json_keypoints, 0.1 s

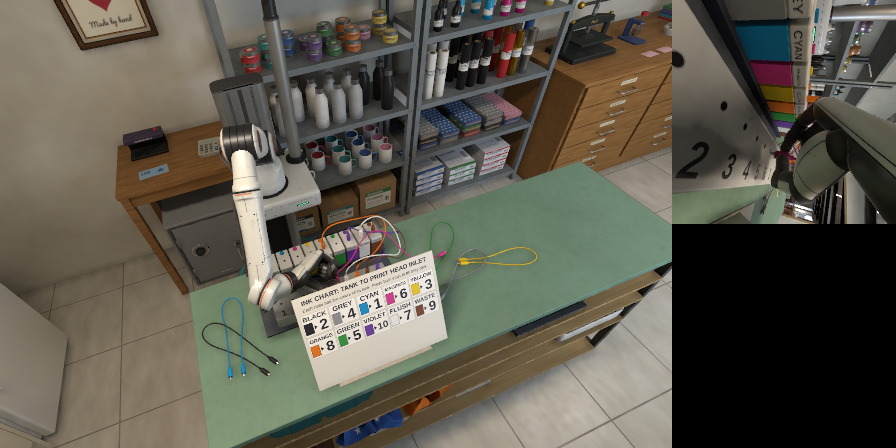R 568 114 934, 26 77 -59, -93 35 5, 0, tips 25 52 155, 26 79 157, 9 64 88, -14 62 79, -32 60 72. Base. Camera 1258 -79 1960, -66 19 -73, 35 93 -7
{"arm": {"points": [537.2, 21.4, 1004.7, 577.8, 110.0, 934.0, 559.1, 117.0, 934.9], "thumb": [25.5, 52.4, 154.7], "index": [26.4, 79.5, 157.4], "middle": [9.1, 64.2, 88.3], "ring": [-14.4, 61.9, 78.9], "little": [-31.6, 59.6, 71.9]}, "base": [0.0, 0.0, 0.000]}

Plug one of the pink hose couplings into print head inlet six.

{"arm": {"points": [536.6, 17.2, 1001.1, 577.1, 105.7, 930.2, 558.4, 112.8, 931.1], "thumb": [28.0, 70.4, 145.2], "index": [30.0, 61.5, 145.9], "middle": [9.1, 64.5, 88.3], "ring": [-14.6, 62.0, 78.5], "little": [-30.9, 59.6, 72.3]}}
